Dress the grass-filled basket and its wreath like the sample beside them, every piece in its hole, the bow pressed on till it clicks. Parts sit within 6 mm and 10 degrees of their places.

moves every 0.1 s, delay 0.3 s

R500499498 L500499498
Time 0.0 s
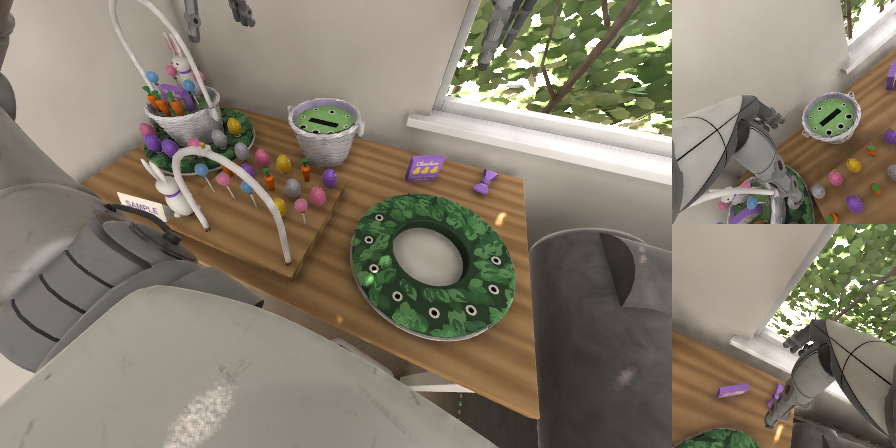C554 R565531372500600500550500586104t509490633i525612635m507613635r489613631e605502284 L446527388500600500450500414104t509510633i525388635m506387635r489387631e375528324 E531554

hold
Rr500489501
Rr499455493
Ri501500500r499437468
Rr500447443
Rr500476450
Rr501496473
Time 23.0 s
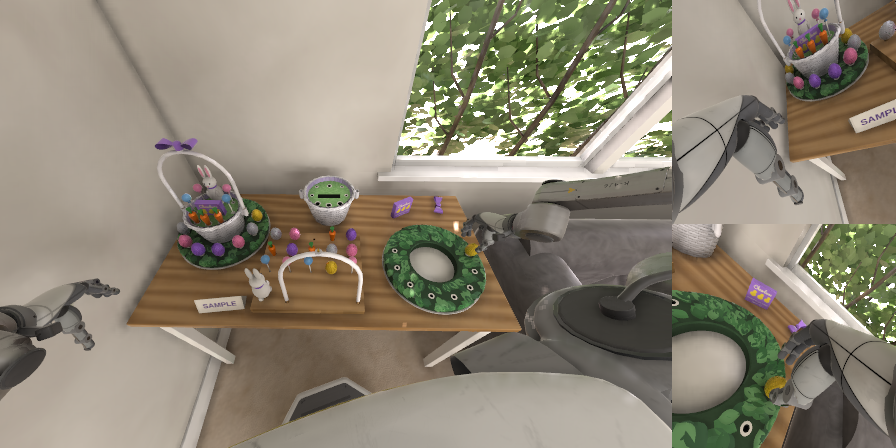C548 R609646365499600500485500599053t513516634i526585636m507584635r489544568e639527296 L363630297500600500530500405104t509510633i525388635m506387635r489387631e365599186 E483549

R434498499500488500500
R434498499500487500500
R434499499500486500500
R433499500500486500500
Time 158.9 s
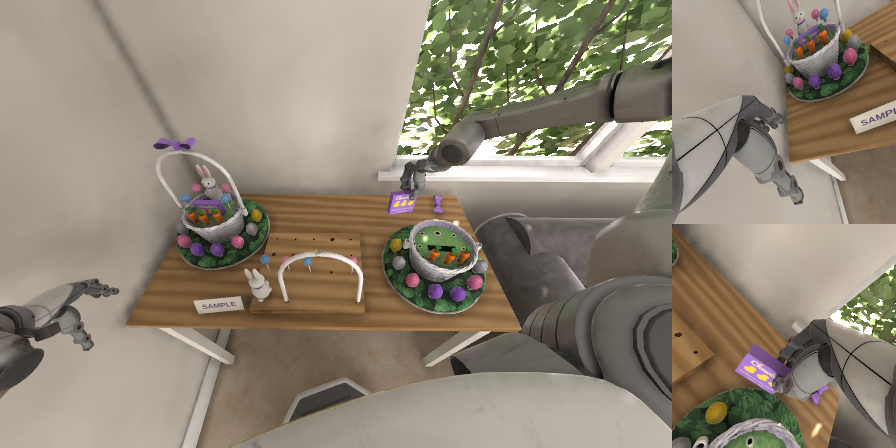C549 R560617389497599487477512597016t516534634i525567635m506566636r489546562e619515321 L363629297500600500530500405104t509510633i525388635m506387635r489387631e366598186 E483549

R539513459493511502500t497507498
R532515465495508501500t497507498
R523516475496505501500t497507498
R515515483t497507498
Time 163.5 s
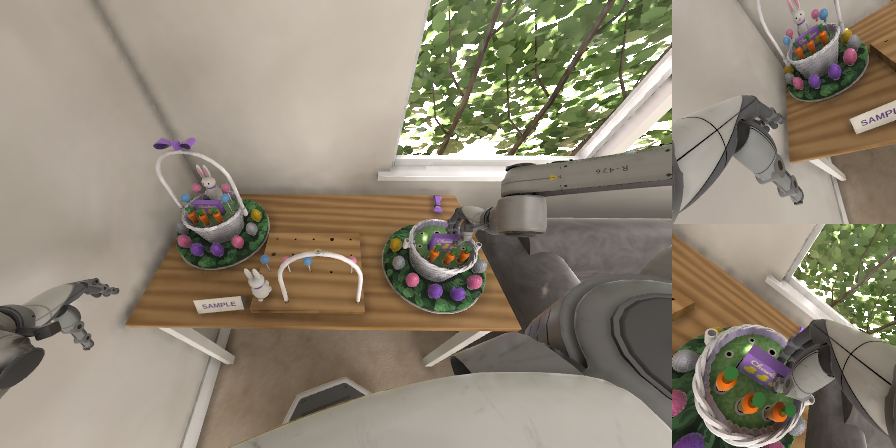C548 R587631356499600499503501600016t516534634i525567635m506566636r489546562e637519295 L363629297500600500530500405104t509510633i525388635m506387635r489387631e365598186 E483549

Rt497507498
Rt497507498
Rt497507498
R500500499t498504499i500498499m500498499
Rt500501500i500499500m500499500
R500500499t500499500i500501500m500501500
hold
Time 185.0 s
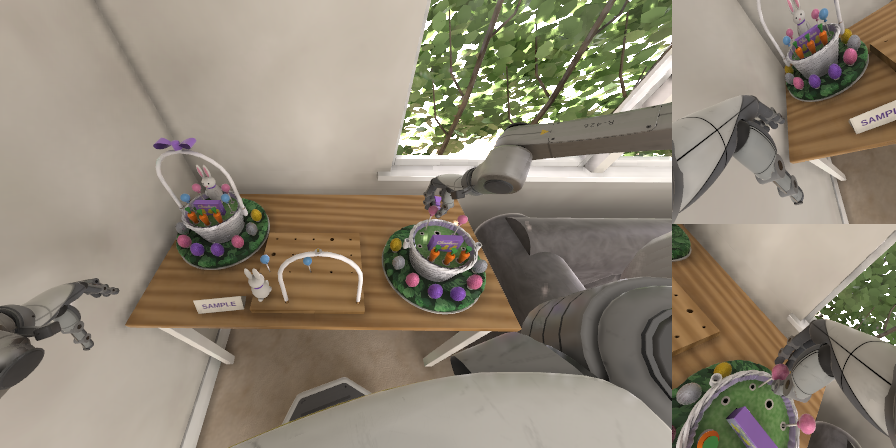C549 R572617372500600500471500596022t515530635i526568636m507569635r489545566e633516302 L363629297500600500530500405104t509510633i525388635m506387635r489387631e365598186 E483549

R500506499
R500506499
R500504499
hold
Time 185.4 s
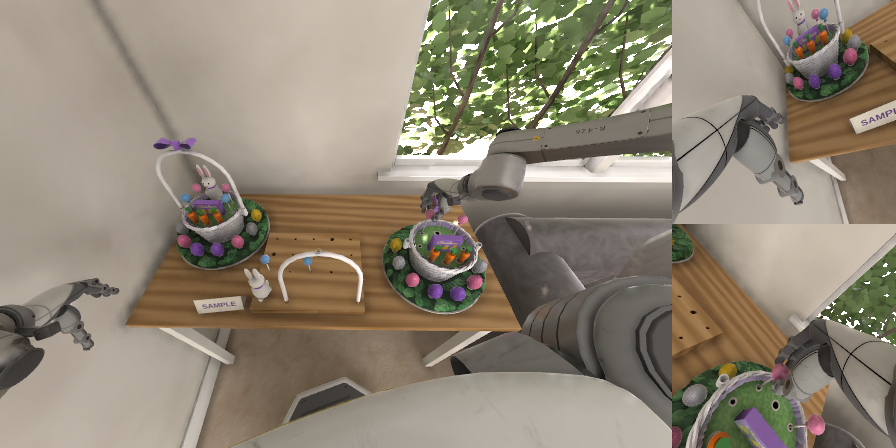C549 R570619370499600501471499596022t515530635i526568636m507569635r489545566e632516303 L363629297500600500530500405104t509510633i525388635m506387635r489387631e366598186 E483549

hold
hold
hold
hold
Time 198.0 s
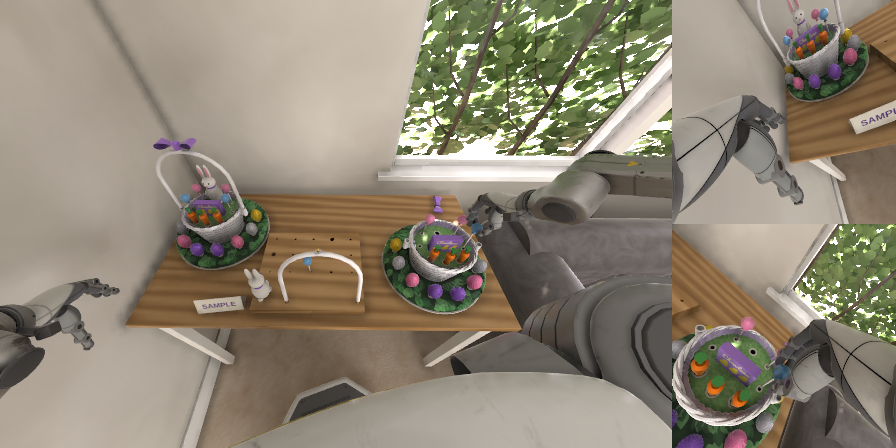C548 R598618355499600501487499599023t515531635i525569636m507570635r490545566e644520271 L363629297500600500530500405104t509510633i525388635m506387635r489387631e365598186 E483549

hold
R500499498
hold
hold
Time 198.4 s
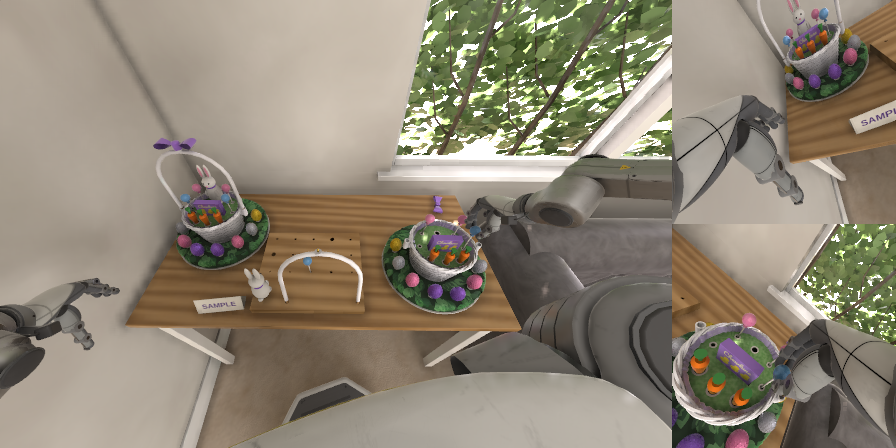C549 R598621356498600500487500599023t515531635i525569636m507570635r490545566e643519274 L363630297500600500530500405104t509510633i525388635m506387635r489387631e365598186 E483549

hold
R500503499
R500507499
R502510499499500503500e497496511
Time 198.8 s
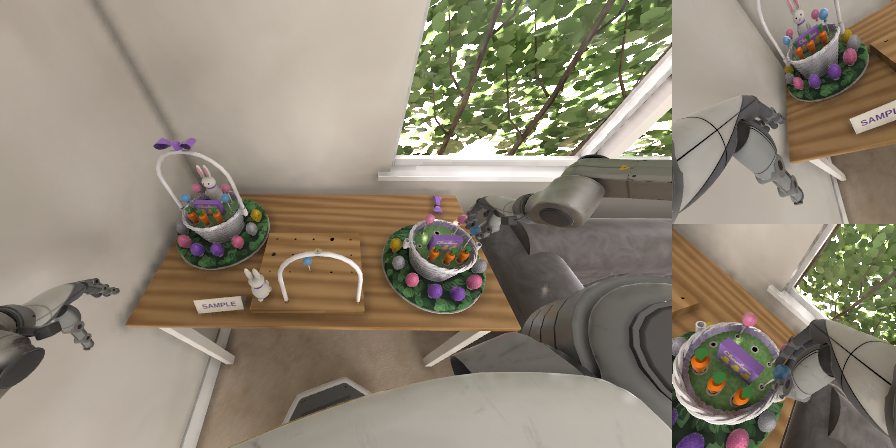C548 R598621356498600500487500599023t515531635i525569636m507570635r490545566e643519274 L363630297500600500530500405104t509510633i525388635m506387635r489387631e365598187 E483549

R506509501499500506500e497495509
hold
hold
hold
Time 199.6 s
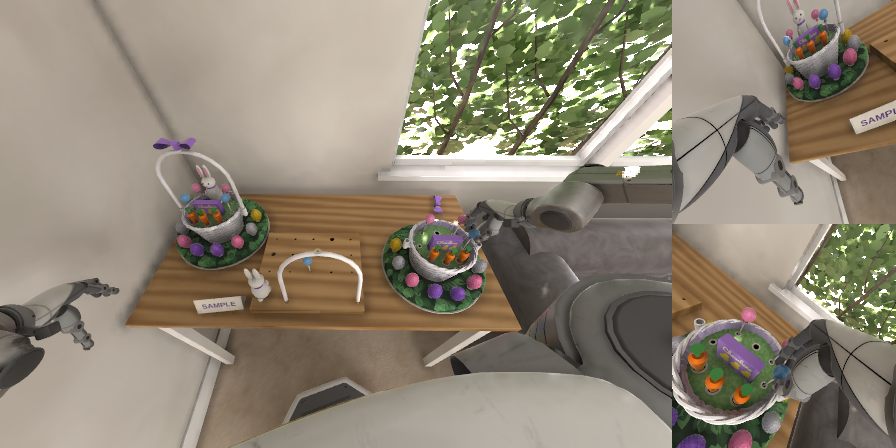C548 R600625356493600499487500599023t515531635i525569636m507570635r490545566e642518277 L363629297500600500530500405104t509510633i525388635m506387635r489387631e365598186 E483549

Rt501502500i500499500m500499500
R500500499t500499500i500499500m500499500
Ri500501500m500501500
R500499499
R500494499t500499500i500502500m500502500
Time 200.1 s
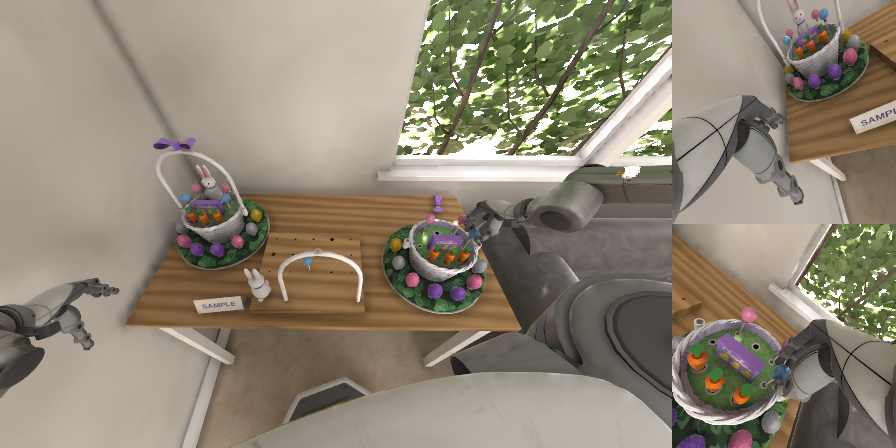C548 R600625356493600499487500599023t515530635i525569636m507571636r490545566e642518277 L363629297500600500530500405104t509510633i525388635m506387635r489387631e365598186 E483549

R500489499i500502500m500502500
R500485498t499496500i500505500m500505500
R496484498t499493500i500509500m500508500r500499502
R480483501499504500500t499491499i500511499m500510500r500499504
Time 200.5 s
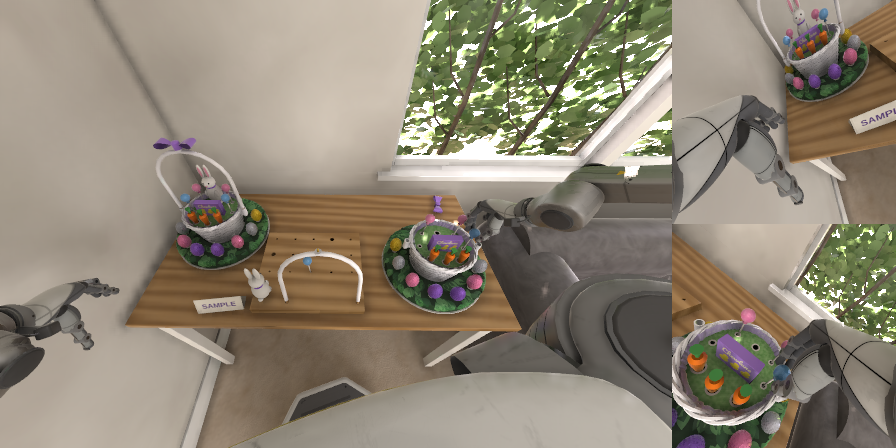C549 R600624356493600499487500599026t515529635i526570636m507572635r490545566e642518277 L363629297500600500530500405104t509510633i525388635m506387635r489387631e365598186 E483549

R462484503498510500500t499492499i500509499m500508500
R447487505497516499500m500504500r500500503
R439490506496521499500
R436494505494526498500e466493582
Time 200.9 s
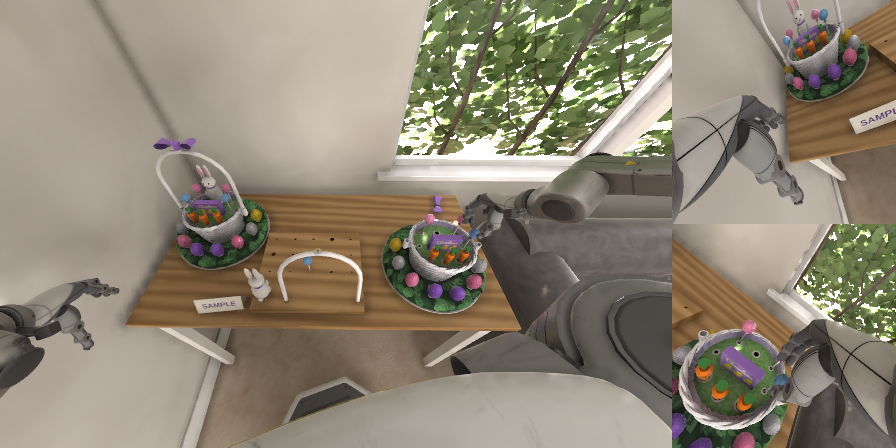C548 R594618356493600498491501600044t514521634i525580636m507582636r490544569e643517274 L363629297500600500530500405104t509510633i525388635m506387635r489387631e365598187 E483549

R435497504492529497500e451492593
R438499503491530495500e438494593
R439503501490531495500e429500586
R441505500491531494500e422504576
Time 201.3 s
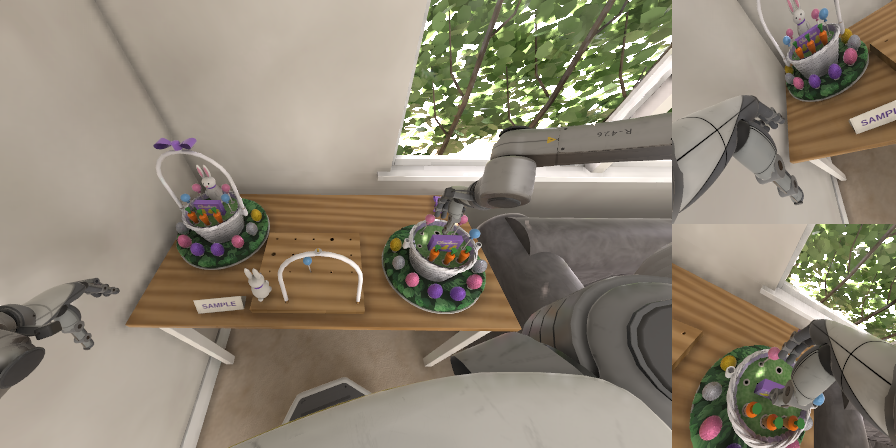C548 R570615358493599493523508597050t513518634i526584635m507584636r490544571e636516296 L363629297500600500530500405104t509510633i525388635m506387635r489387631e365599187 E483549

R440507498492530494500e419510565
R438510496495530493500e416516555
R437512495499530493500e415521545
R437514494503528493500e415525535
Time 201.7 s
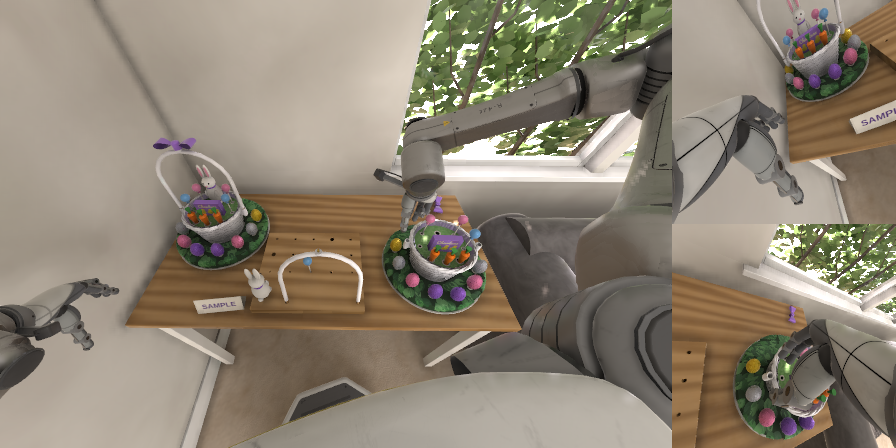C549 R546616358495598483563516576050t513518634i526584635m507584636r490544571e609515330 L363630297500600500530500405104t509510633i525388635m506387635r489387631e366598186 E483549

R438516493506526494500e420528525
R439519490508524495500e422529516
R440521489509522497500
R441523488508521498500
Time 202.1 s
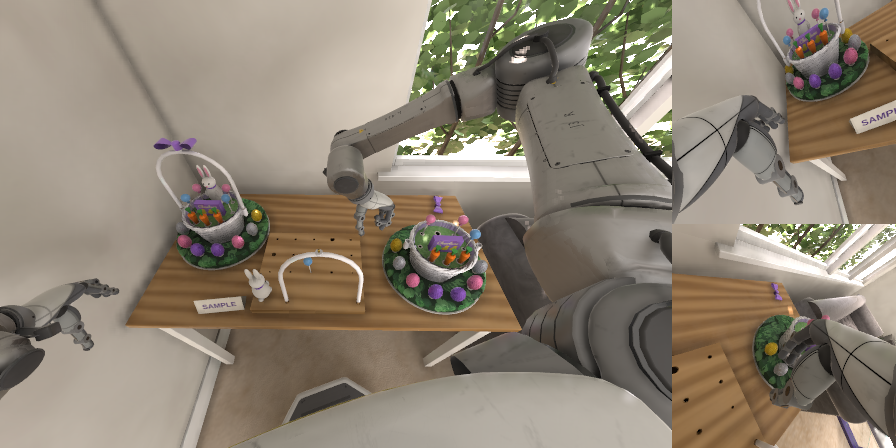C549 R520621356498599485589509544050t513518634i526584635m507584636r490544571e575523349 L363630297500600500530500405104t509510633i525388635m506387635r489387631e366598186 E483549

R444525487507520499500
R450525487505517500500
R457524488503513501500
R468522490501509501500
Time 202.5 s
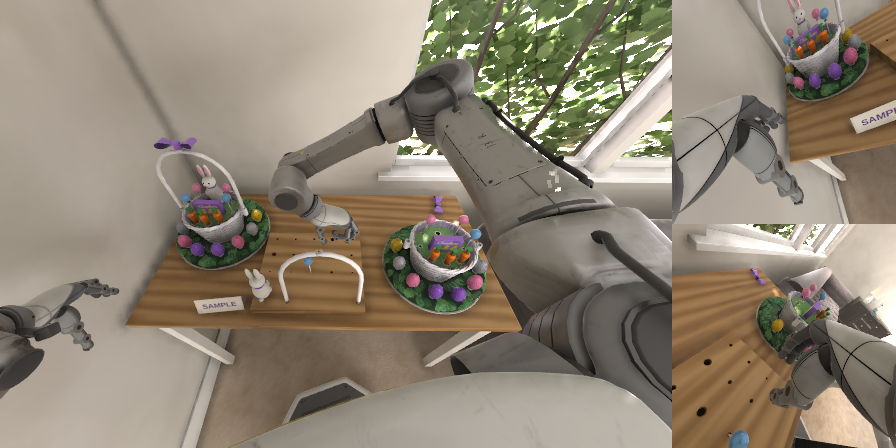C549 R495630353500600496599500513050t513518634i526584635m507584636r490544571e545535353 L363630297500600500530500405104t509510633i525388635m506387635r489387631e366598186 E483549

R479519492500505501500
R490511496
hold
hold
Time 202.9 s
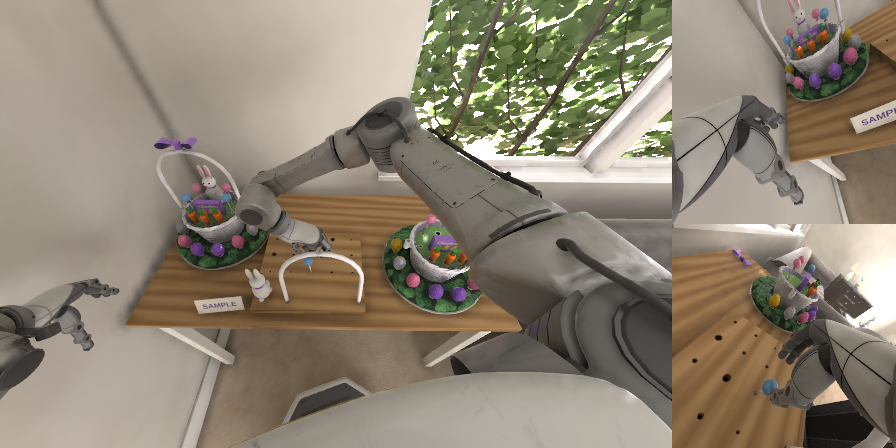C549 R479640348501600500600499496050t513518634i526584635m507584636r490544571e526548350 L364630297500600500530500405104t509510633i525388635m506387635r489387631e367598186 E483549

hold
hold
hold
hold
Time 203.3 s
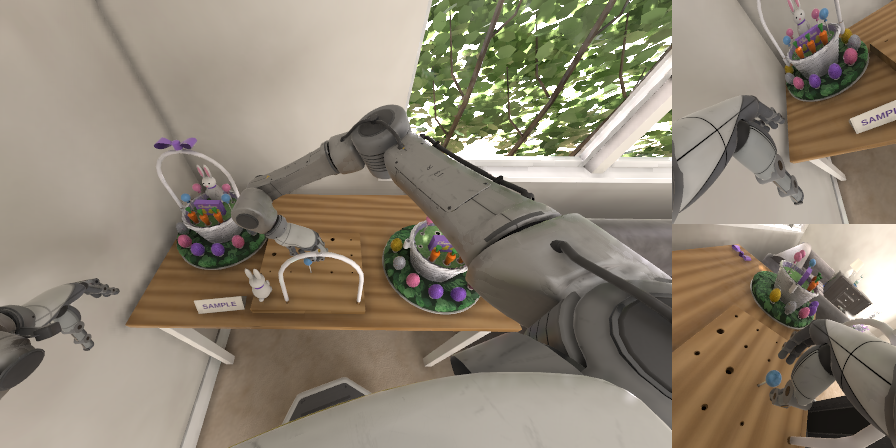C549 R477642347500600500600499495050t513518634i526584635m507584636r490544571e523551349 L364630297500600500530500405104t509510633i525388635m506387635r489387631e366598186 E483549

R502499500
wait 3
R504508499t501504500i500497500m500496500
R505515499t501507500i500493500m500493500
R504517500t502510500i500491500m500490499
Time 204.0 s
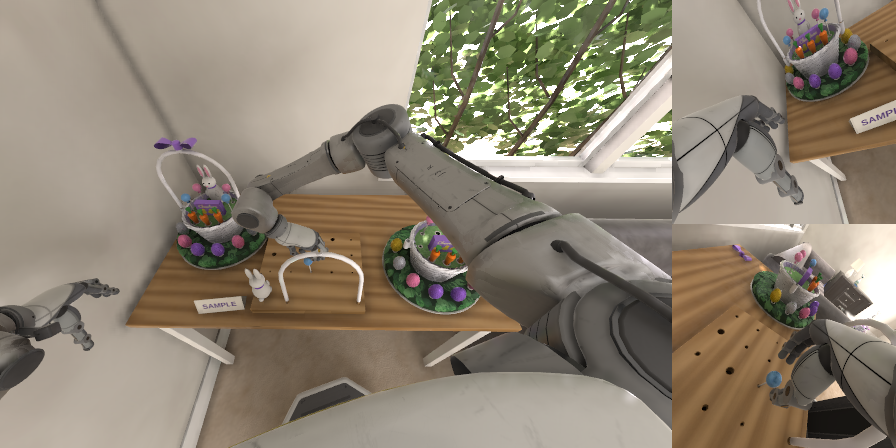C549 R477642348500600500600500495050t513518634i526584635m507584636r490544571e523551349 L364630297500600500530500405104t509510633i525388635m506387635r489387631e366598186 E483549

R502513500t502510500i500490500m500489499
R502508499t501509500i500489500m500490500
Rt501507500i500496500m500496500
Rt499497500i500495500m500501500
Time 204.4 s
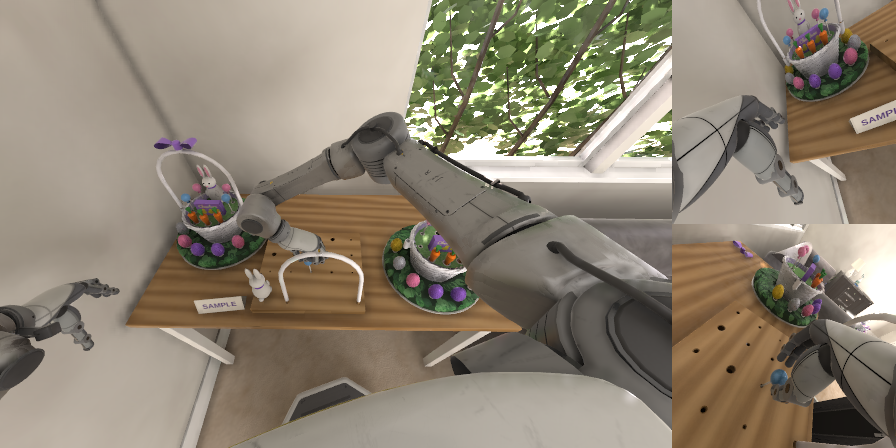C549 R478648348500600500600500495034t514526634i526576635m507575635r490544571e523554349 L364630297500600500530500405104t509510633i525388635m506387635r489387631e366598186 E483549

R501499500t500501499i500500499m500498499r500500499
R501499500r500500498
Rt500504500i500499500r500500497
Rt500503500m500498500r500500497
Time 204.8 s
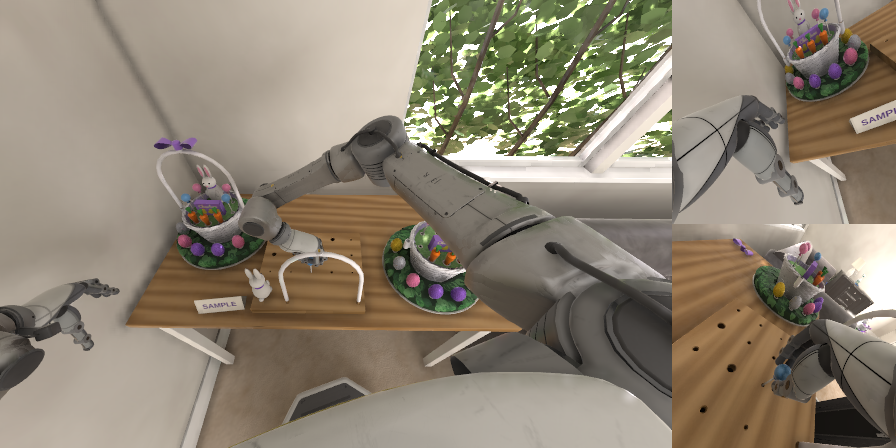C549 R478649348500600500600500495025t515529634i526569635m507571635r490544571e523555348 L364630297500600500530500405104t509510633i525388635m506387635r489387631e366598186 E483549

hold
R501498499t500503499m500497499r500500498
R501493499t500504499m500496499
R501488499
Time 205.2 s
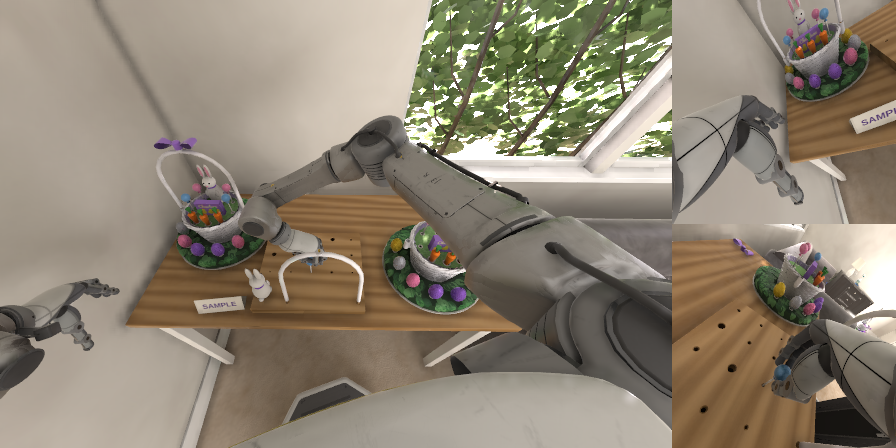C549 R478649348500600500600500495023t515530634i526568635m507570635r490544568e523555348 L364630297500600500530500405104t509510633i525388635m506387635r489387631e366598186 E483549

R501482500
R504478500
R516473500
R531471501
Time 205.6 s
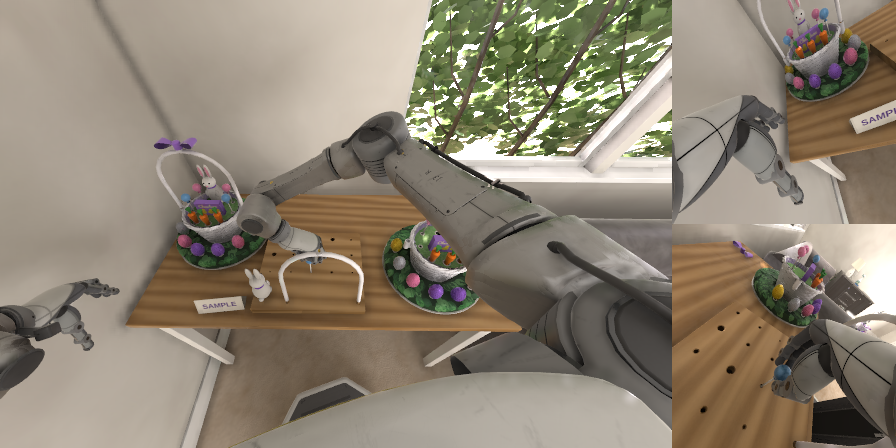C549 R478646348500600500600500496023t515530634i526568635m507569635r490544566e523554349 L364630297500600500530500405104t509510633i525388635m506387635r489387631e366598186 E483549

R545470503
R553471504
R557473504
R558474503
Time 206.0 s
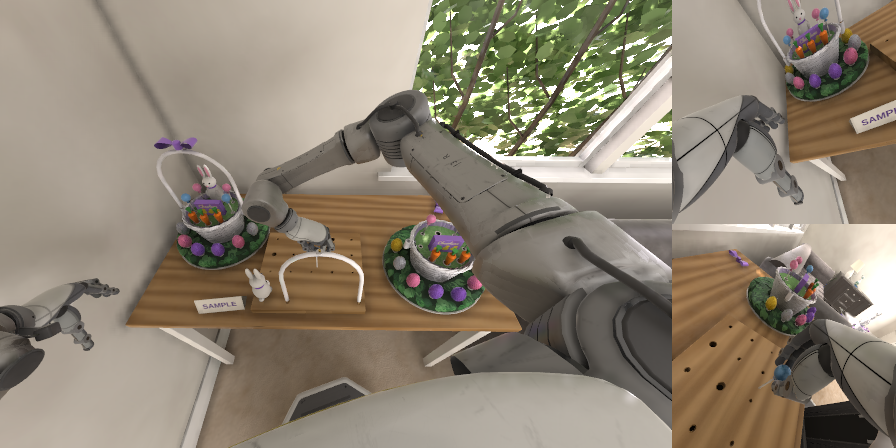C549 R486635348500600500600500496023t515530634i526568635m507569636r490544566e531546351 L364630297500600500530500405104t509510633i525388635m506387635r489387631e367598186 E483549

R558475503e553473497
R559476503e554473493
R560478504
R561480504
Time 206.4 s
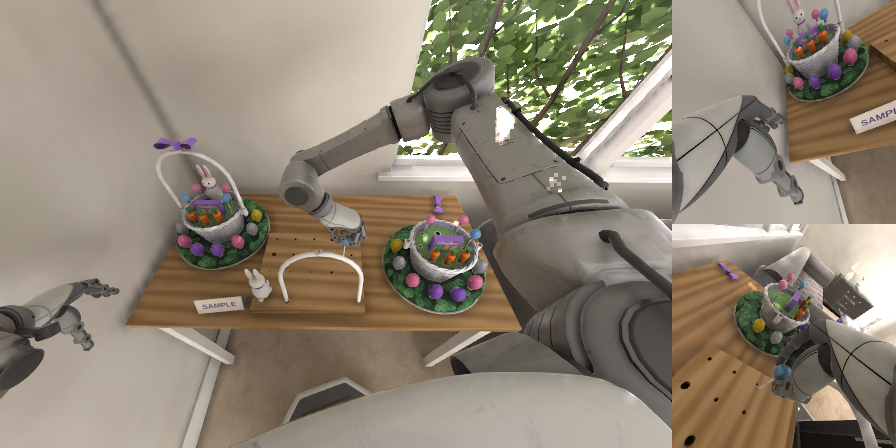C549 R511623350499600500600501496023t515530634i526568635m507569636r490544566e558532353 L363630297500600500530500405104t509510633i525388635m506387635r489387631e366598186 E483549

R562481504
R562483504
R561487504
R560492503e550488472
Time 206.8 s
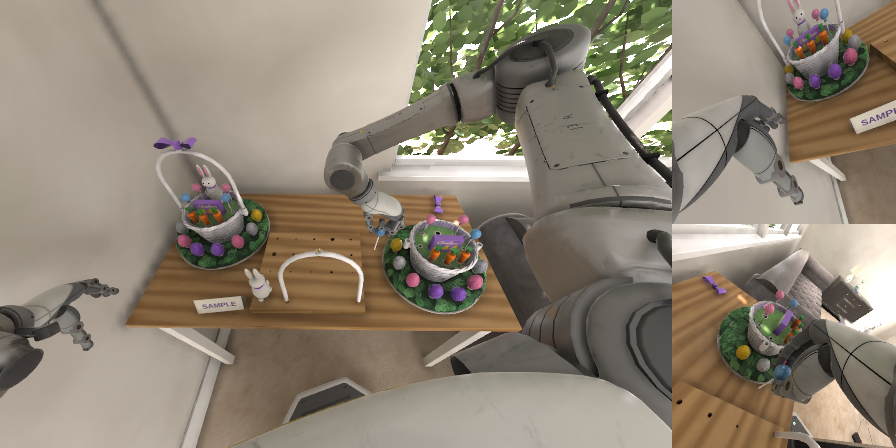C549 R533615352499600500600501496023t515530634i526568635m507569636r490544566e576524349 L363629297500600500530500405104t509510633i525388635m506387635r489387631e366598186 E483549

R553499503e540493475
R543506502e529499481
R529513502
R515516501
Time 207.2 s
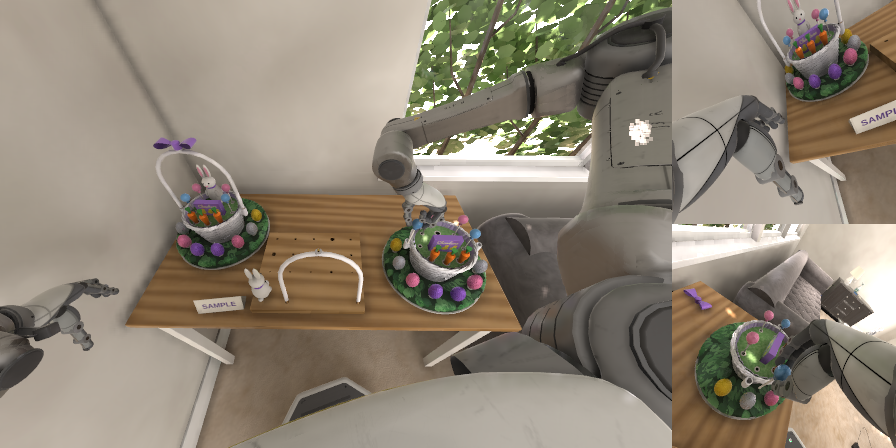C549 R557611354499600500600501496023t515530634i526568635m507569636r490544566e598519338 L363629297500600500530500405104t509510633i525388635m506387635r489387631e366598186 E483549

R506511500
hold
hold
hold
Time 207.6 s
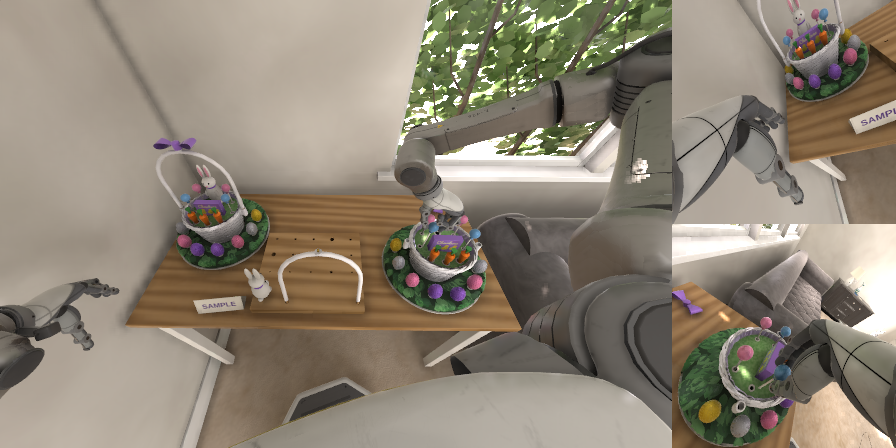C549 R567617355500600500600500496023t515530634i526568635m507569636r490544566e607520333 L363630297500600500530500405104t509510633i525388635m506387635r489387631e366598186 E483549

hold
hold
R500500499
hold
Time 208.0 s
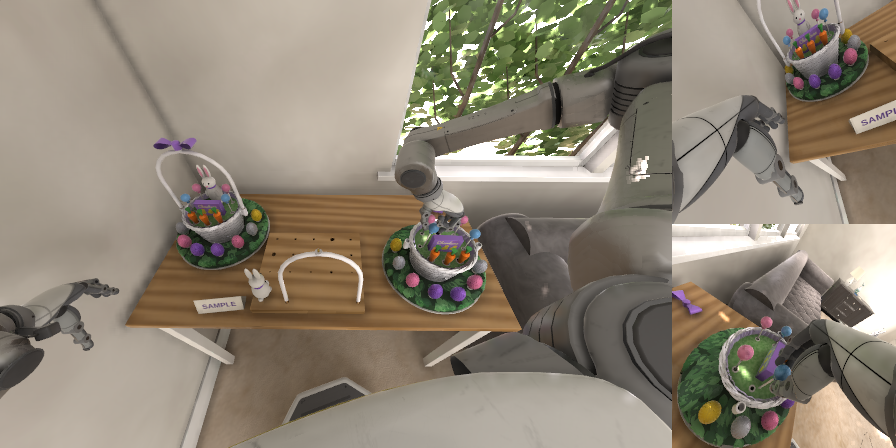C549 R567617355500600500600500495023t515530634i526568635m507569636r490544566e607520333 L363630297500600500530500405104t509510633i525388635m506387635r489387631e366598186 E483549

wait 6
R497502505500500499500
R495505510500500498500
R496506508500500498500
R499505503500500499500
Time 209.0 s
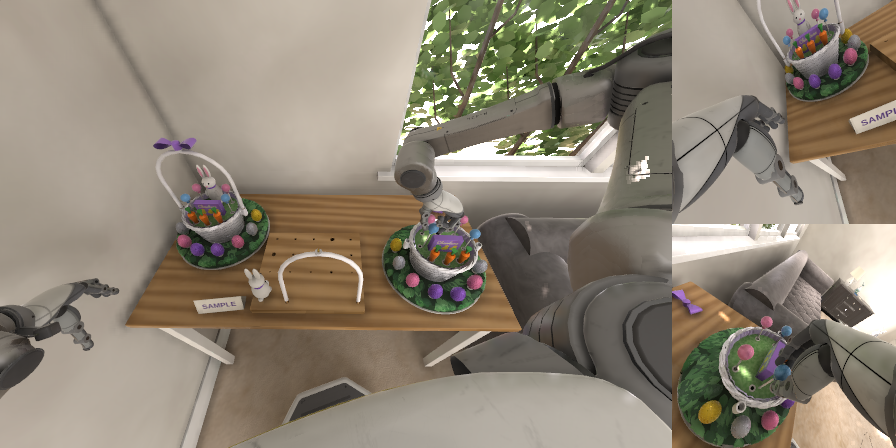C549 R567617355500600500600500495023t515530634i526568635m507569636r490544566e606520334 L363630297500600500530500405104t509510633i525388635m506387635r489387631e366598186 E483549

R501506499
R501507498
hold
hold
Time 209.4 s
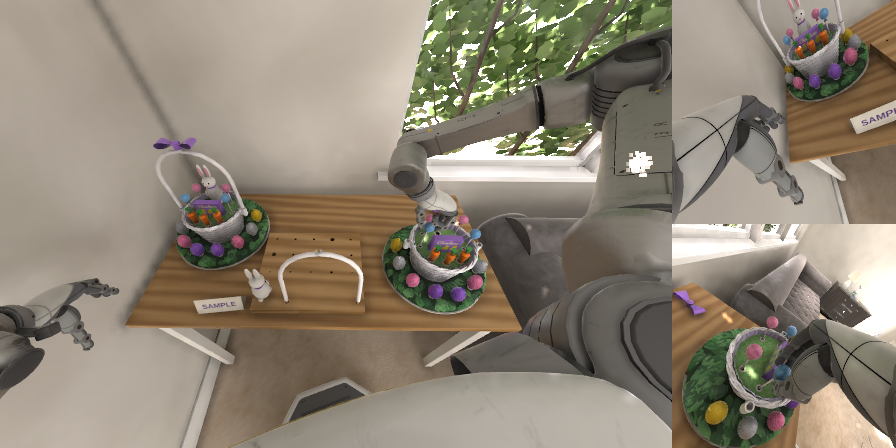C549 R566619358503600499600497495023t515530634i526568635m507569636r490544566e604522336 L363630297500600500530500405104t509510633i525388635m506387635r489387631e366598186 E483549

hold
hold
hold
R501504499
